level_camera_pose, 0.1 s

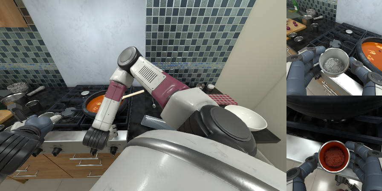R -216 505 342, -20 77 61, 94 -1 33, 56, tips 0 -38 145, 23 32 147, 0 36 147, -23 30 146. L -418 315 277, -52 40 76, 82 -1 57, 57, tips 0 38 145, 23 -28 146, 0 -37 147, -23 -32 147. Camera 1459, 0 57 82, 100 0 0
R446626335480577561594499533056t500500500i500500500m500500500r500500500 L396579319448540576582499557057t500500500i500500500m500500500r500500500

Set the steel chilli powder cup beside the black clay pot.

R446626335480577561595499533041t500504500i500497500m500497500r500499500 L396579319448540576582499557042t500490499m500511499r500505500
